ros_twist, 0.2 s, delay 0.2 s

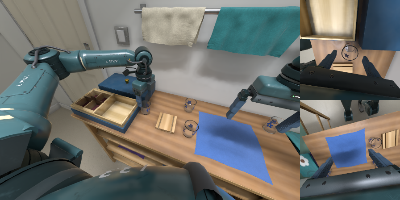R 376 -179 202, 0 0 -100, 0 100 0, 110. L 450 198 97, 0 0 -100, 98 -18 0, 79. Base. Head 22 42. Camera 107 31 434, 69 28 -67, 38 -93 0

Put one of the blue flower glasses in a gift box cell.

right_twist: {linear: {x: 0.000, y: 0.000, z: 0.000}, angular: {x: 0.00, y: 0.00, z: 0.00}}
right_gripper: {position: 0.110}
left_twist: {linear: {x: 0.000, y: 0.002, z: -0.093}, angular: {x: 0.00, y: 0.00, z: -0.04}}
left_gripper: {position: 0.072}
cmd_vel: {linear: {x: 0.000, y: 0.000}, angular: {z: 0.00}}
head: {pan: 0.00, tilt: 0.00}
